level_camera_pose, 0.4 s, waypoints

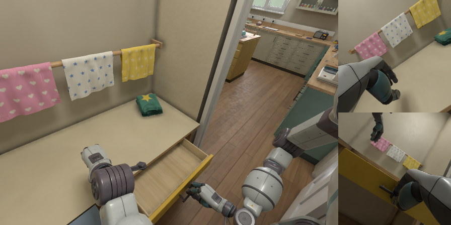R 204 806 409, -51 72 47, -52 -69 49, 0, tips 22 55 151, 30 65 154, 7 61 152. L -203 571 363, -24 94 25, 65 34 -68, 23, tips 21 -37 153, 29 -80 155, 6 -80 154. Base. Camera 1526, 7 61 79, 99 -12 0
R551702352449572547448431549000t500500500i500500500m500500500 L449643341476594525565534432023t500500500i500500500m500500500 B500500500

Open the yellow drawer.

R557701347450573546446432549000t505530485i498474487m500493496 L449642341476594525565534432022
